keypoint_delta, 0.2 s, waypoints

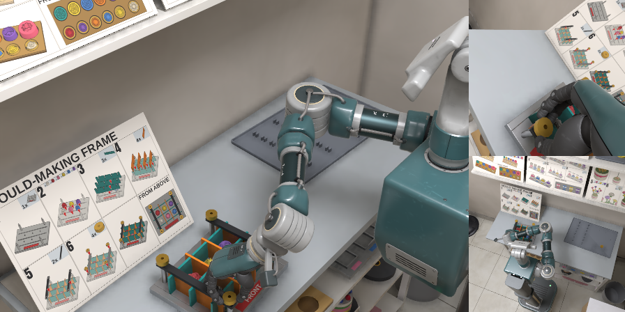R -13 942 766, 1 100 0, -98 1 20, 22, tips 13 29 124, 25 65 125, 7 66 125, -10 42 56, -22 42 51. Base. Camera 1034, 0 61 79, 100 1 0

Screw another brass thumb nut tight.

R500499499509501499492501503t500496500i500505500m500504500r500501500l501499501 B500500500
